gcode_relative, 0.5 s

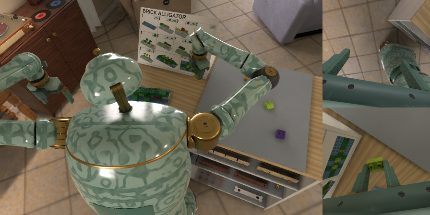R 544 -250 100, 2 -1 -100, -92 -40 -1, 30. L 335 353 197, 0 0 -100, 0 -100 0, 110. Base. Camera -162 -183 857, 56 11 -82, 5 -99 -11

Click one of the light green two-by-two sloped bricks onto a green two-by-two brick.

T1 G91 G1 X-23.1 Y116.0 Z0.4 A0.0 B0.4 C-14.7 S0.0
